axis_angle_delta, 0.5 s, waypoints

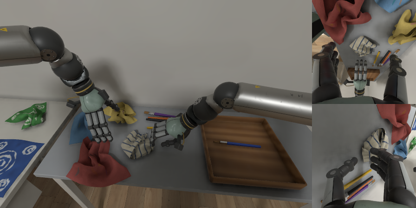R 496 26 48, 0 61 -80, 0 80 61, 31, tips 0 -25 145, 23 23 147, 0 23 146, -23 23 147. L 502 207 137, 0 -33 -94, 100 0 0, 126, tips 0 76 145, 23 -75 146, 0 -74 147, -23 -74 147. Base. Camera 139 8 552, 75 7 -65, 9 -100 0

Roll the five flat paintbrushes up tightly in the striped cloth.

right position: 0.1 0.9 -1.4; rotation: 0.56 -0.82 0.08 0.1; gripper: 3.0; thumb: 0.0 0.0 0.0; index: 0.0 0.0 0.0; middle: 0.0 0.0 0.0; ring: 0.0 0.0 0.0
left position: 0.0 0.0 0.0; thumb: 0.0 0.0 0.0; index: 0.0 0.0 0.0; middle: 0.0 0.0 0.0; ring: 0.0 0.0 0.0
base: 0.0 0.0 0.0
